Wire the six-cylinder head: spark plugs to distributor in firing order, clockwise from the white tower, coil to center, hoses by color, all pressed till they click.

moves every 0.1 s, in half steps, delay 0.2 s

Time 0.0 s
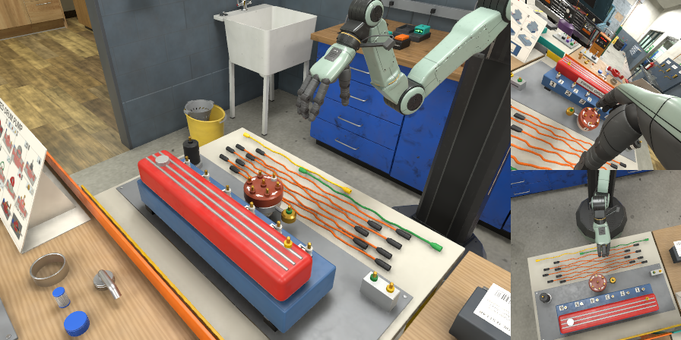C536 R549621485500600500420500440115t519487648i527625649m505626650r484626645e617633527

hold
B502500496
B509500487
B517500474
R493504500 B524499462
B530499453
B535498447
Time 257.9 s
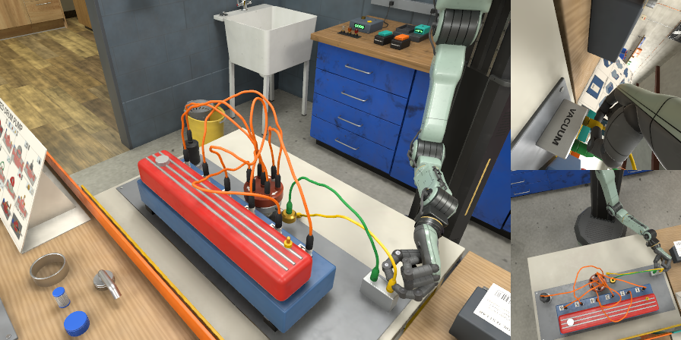C536 R575684385409529469531498405001t522541627i525569630m508554575r486552567e642680512

Ri501500500
Rt500500499i500500499
Rt500499499i500501499
Rt500495500i499506499m500499502r500499502
Rt500494501i498507500m500499507r500498506
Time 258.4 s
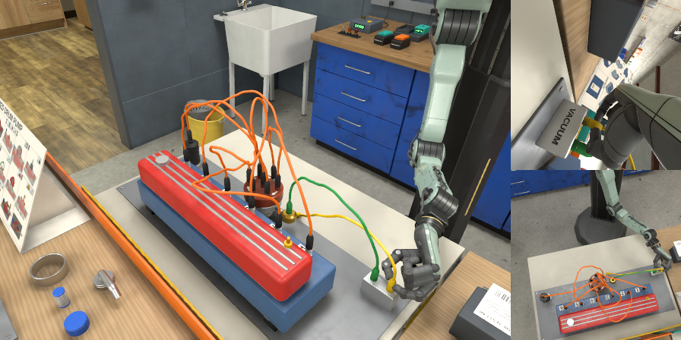C536 R575684385409529470531498405005t522539628i525572630m508554575r486552567e642680512

Rt500496501r501497508
Rt500500501i499501501m500500507r501498508
R506494501m500500507r500499506
R515484506m500500507r500500504
R540468523t501501500
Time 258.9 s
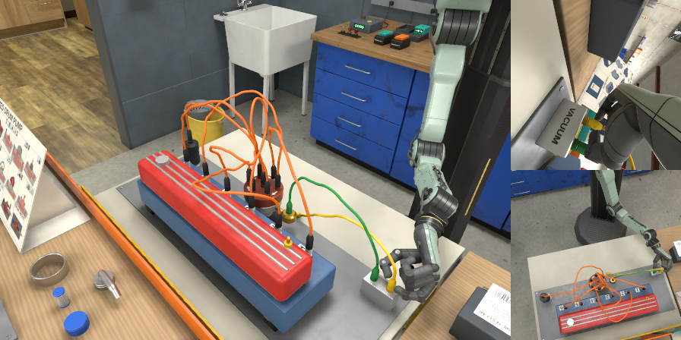C536 R575684385409529470531498405012t522534629i523578631m508553583r487548576e642680512

R565456544500502500500
R563452566497508494500
R544456580493516484500
R500474585488528472500
R454492584485538462500
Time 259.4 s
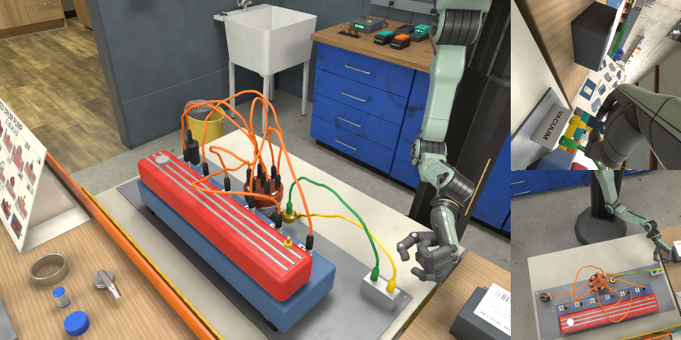C536 R589673399409533474526494404010t522536629i523577631m508553589r487549579e648684521

R431502580483544458500
R426504580480546459500
R428504581477548459500
R427504583477548459500
R426506580479548460500
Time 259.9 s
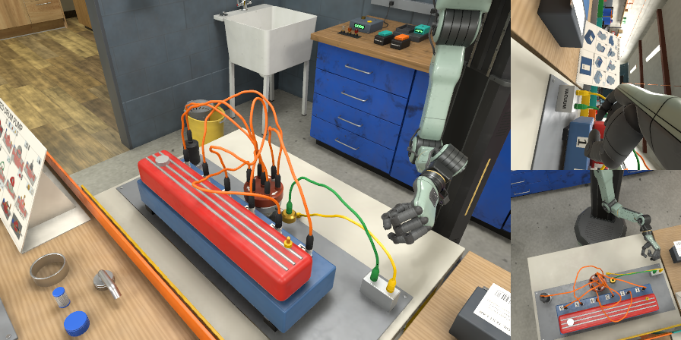C536 R575674420420560496487476404010t522536629i523577631m508553589r487549579e645684525

R427508578478548462500
R427508578477550464500
R428510577477550464500
R425512575477550464500
R424514572478550466500
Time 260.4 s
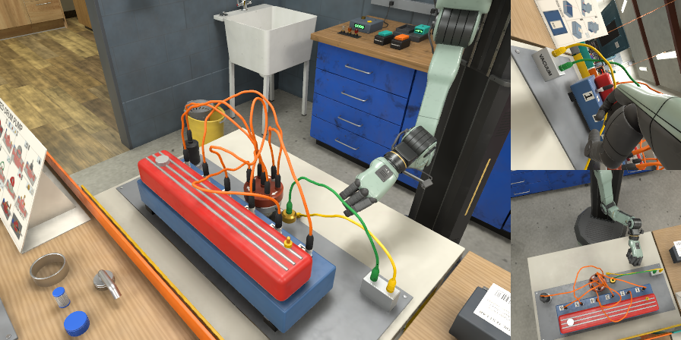C536 R555677445453588509434471431010t522536629i523577631m508553589r487549579e637683524

R425514570478552466500
R426514568477550468500
R438512556481542473500
R454510540488530481500
R476504521494518490500
